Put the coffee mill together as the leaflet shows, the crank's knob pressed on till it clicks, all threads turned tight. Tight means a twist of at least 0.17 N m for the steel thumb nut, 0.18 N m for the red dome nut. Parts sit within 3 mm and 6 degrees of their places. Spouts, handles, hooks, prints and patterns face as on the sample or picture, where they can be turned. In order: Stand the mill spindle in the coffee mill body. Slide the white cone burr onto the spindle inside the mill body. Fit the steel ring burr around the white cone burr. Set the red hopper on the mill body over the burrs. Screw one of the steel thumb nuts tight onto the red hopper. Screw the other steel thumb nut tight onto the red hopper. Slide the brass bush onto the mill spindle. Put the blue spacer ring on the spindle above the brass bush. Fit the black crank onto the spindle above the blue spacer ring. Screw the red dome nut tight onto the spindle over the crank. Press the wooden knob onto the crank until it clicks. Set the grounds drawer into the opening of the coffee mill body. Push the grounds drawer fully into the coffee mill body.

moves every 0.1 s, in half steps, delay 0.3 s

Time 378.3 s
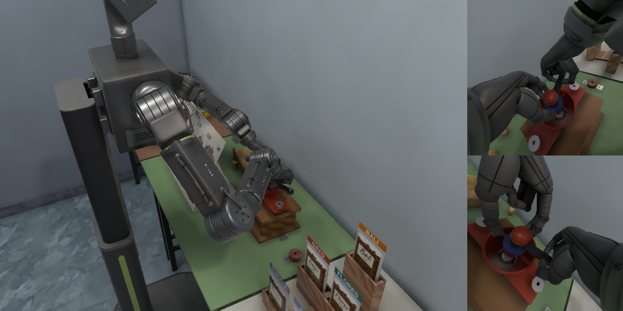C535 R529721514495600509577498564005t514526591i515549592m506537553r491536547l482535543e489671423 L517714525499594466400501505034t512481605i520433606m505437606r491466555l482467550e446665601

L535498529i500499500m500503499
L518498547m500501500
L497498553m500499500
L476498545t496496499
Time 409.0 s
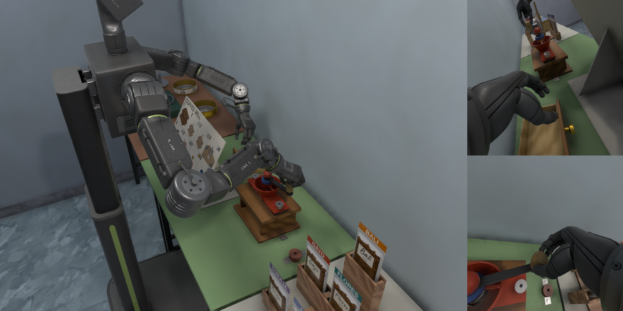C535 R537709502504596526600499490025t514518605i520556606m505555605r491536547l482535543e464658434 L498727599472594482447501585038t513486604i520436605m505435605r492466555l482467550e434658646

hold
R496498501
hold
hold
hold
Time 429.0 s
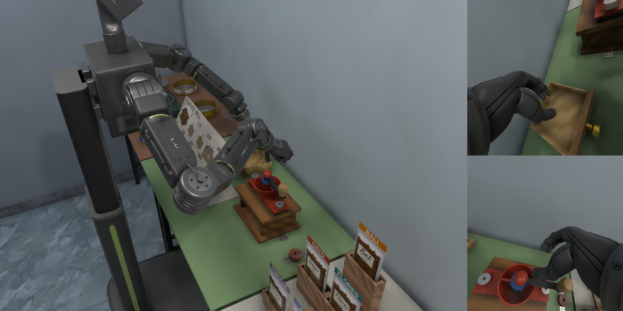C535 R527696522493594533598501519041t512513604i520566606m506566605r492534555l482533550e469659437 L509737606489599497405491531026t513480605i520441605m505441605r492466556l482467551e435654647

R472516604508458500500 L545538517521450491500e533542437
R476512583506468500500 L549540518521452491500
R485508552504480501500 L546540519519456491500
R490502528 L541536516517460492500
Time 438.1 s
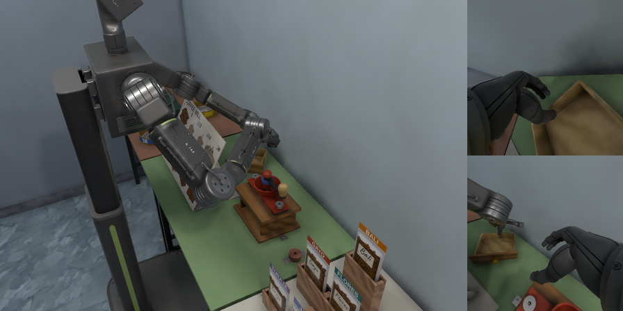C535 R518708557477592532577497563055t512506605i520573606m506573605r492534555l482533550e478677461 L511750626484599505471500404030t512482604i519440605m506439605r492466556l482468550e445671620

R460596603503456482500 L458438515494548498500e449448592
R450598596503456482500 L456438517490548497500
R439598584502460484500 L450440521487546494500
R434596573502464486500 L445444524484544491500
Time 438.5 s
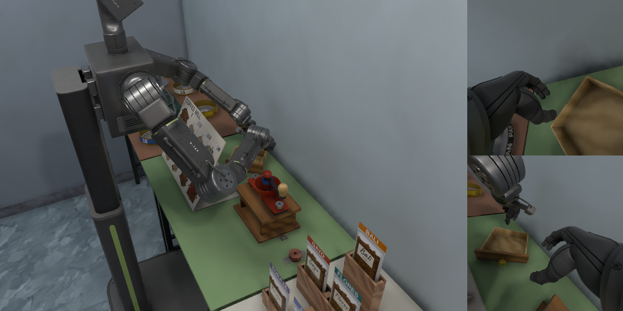C535 R515724572477593528561491578055t512505605i520573606m506574605r492534555l482533550e479683474 L506741627486599509448501415030t512482604i519440605m506439605r492466556l482468550e440663637

R440580556501472488500 L442446527480544488500
R453562541503480490500 L442446529477542487500
R470536525502488494500 L440448529477542487500
L442448529477542487500
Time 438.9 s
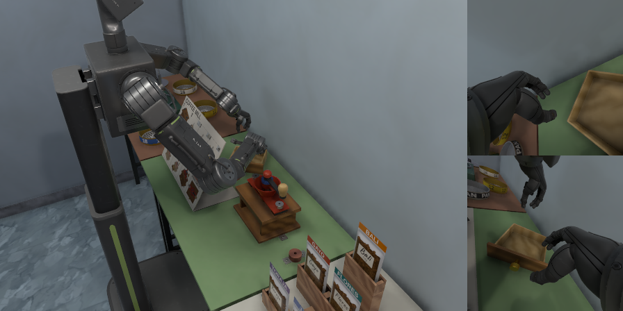C535 R507739586479595525542486590055t512505605i520573606m506574605r492534555l482533550e479687487 L499732631491599507429498430030t512482604i519440605m506439605r492466556l482468550e429655651

R493506502 L442448529477542487500
L442448529475542487500
L442448529475542487500
L442448527477540487500
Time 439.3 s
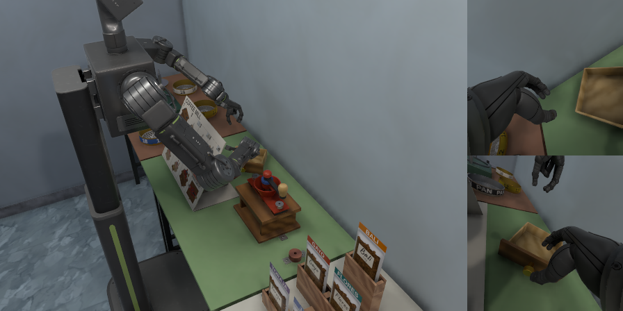C535 R501747592480595524533483593055t512505605i520573606m506574605r492534555l482533550e477688493 L491724635498600496415496448030t512482604i519440605m506439605r492466556l482468550e413648662

L447454526479538488500
L456460523480532488500
L473472515
L485482508491510493500
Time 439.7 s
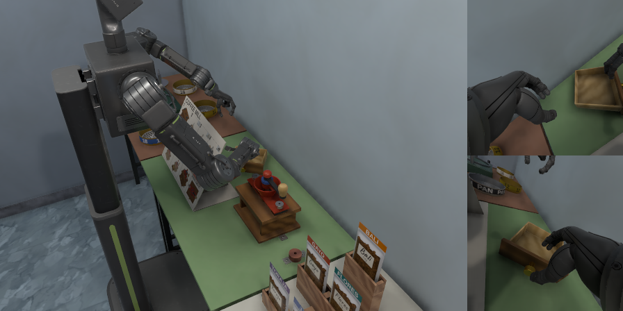C535 R501748592480595524532483593055t512505605i520573606m506574605r492534555l482533550e477689493 L482716639502599484405497469030t512482604i519440605m506439605r492466556l482468550e396640667

L496492501497504497500
L498496499
L499498498
hold
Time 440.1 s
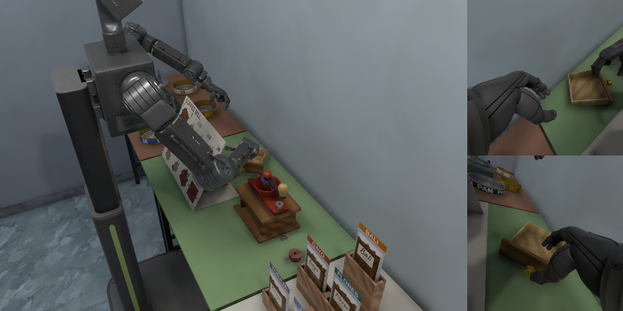C535 R501748592480595524533483593055t512505605i520573606m506574605r492534555l482533550e477689493 L476711642504597475402500483030t512482604i519440605m506439605r492466556l482468550e388635668

hold
hold
L499500496
R501498496 L500500492
hold
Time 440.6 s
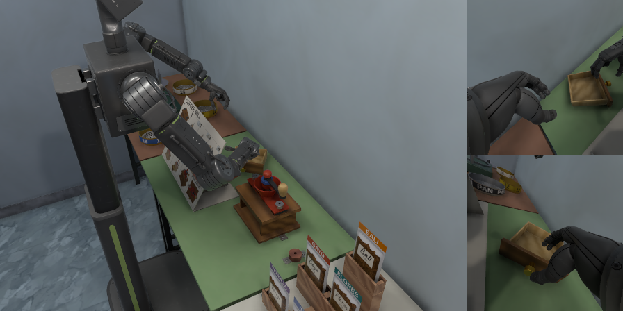C535 R501748592480595524533483593055t512505605i520573606m506574605r492534555l482533550e477689493 L476711642505597474401500483030t512482604i519440605m506439605r492466556l482468550e387635668

hold
hold
hold
R496512499
R496526501
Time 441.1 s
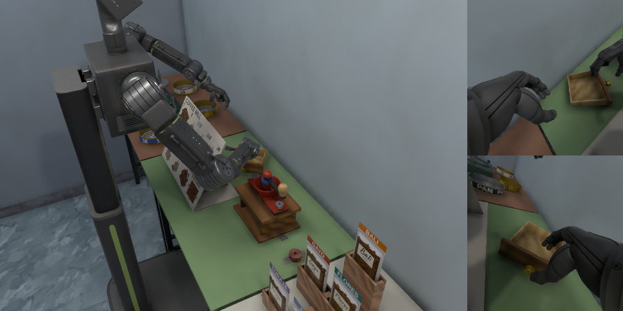C535 R501747592480595524533483593055t512505605i520573606m506574605r492534555l482533550e477688493 L476711642505597474401500483030t512482604i519440605m506439605r492466556l482468550e387635668

R493538504 L501498498
R493544504
R493544504
R495540505502500499500 L499498498
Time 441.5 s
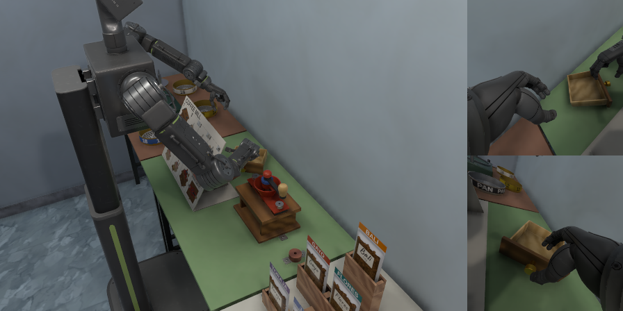C535 R501750592480595524533484593055t512505605i520573606m506574605r492534555l482533550e477689494 L476711642505597474401500483030t512482604i519440605m506439605r492466556l482468550e387635668

R495528503
hold
hold
Rt500503500i500499500m500497500
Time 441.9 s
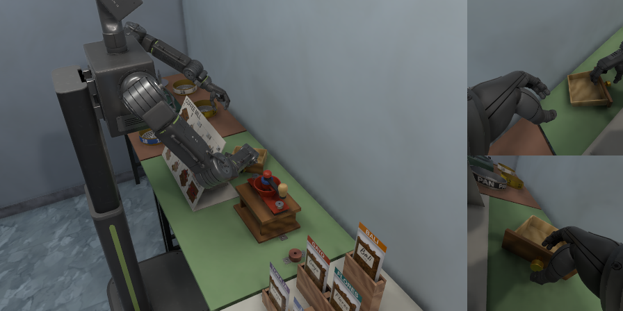C535 R500757593480595524532483593055t512505605i520573606m506574605r492534555l482533550e475690497 L477711642505597474401500483030t512482604i519440605m506439605r492466556l482468550e387635668

Rt500505500i500496500m500495500
hold
Rt500505500i500496500m500495500
Rt500504500i500496500m500495500
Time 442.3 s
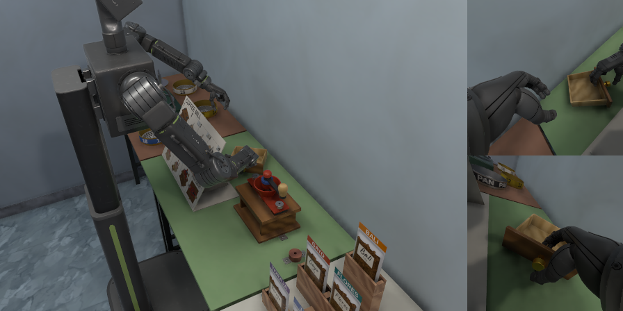C535 R500758593481595525532482593053t512506605i520573606m506572605r492534555l482533550e475690499 L476711642505597474401500483030t512482604i519440605m506439605r492466556l482468550e387635668

Rt500504500i500495500m500495500
Rt500504500i500495500m500495500
Rt500504500i500495500m500497500
Rt500504500i500499500m500500499
Rt501500500i500498500m500498500
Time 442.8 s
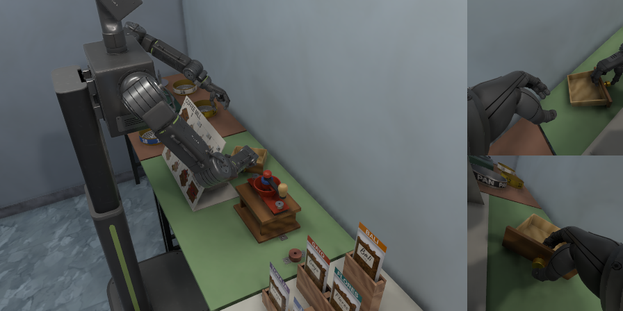C535 R500758593481595525532482593041t512512605i520566606m506566606r492534555l482533550e474690499 L477711642505597474401500483030t512482604i519440605m506439605r492466556l482468550e387635668

Rt501508499i499495499m499494499r500500499
Rt501516497i499490498m499490498r500500497l501500498
Rt502521495i499488498m499488497
hold
Rt501522495i499489498r500500498l501500498
Rt501522494r500500498
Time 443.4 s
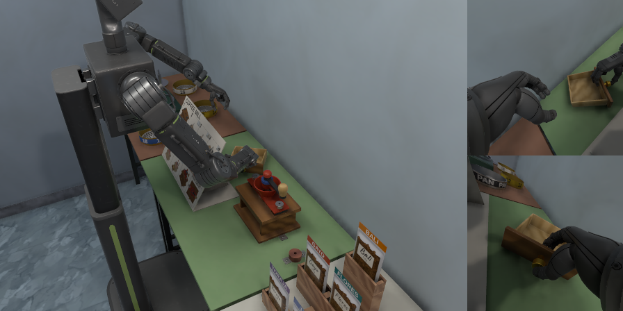C535 R500758593481595525532482593035t513515605i520563605m505563606r492534554l482533550e474690499 L477711642505597474401500483030t512482604i519440605m506439605r492466556l482468550e387635668

Rr500500498l500500498
hold
Rr500500498l500500498
R499498496
